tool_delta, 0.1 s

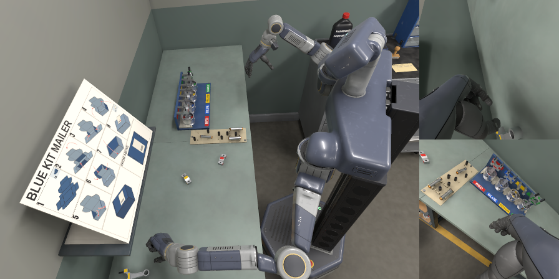R 183 837 1128, 26 97 0, -97 26 -3, 96, tips 15 -12 123, 21 106 124, 4 106 125, -13 107 122, -28 104 102. L -291 999 297, -61 76 -21, 30 -2 -95, 15, tips 15 -26 125, 15 -68 126, 6 -44 74, -10 -40 66, -22 -39 59. Base. Camera 1074, -7 77 64, 100 9 0

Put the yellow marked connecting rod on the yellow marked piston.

R511499494500499500500 L500509505501500499501t500500499i500500500m500500500r500500500l500500500 B481544474
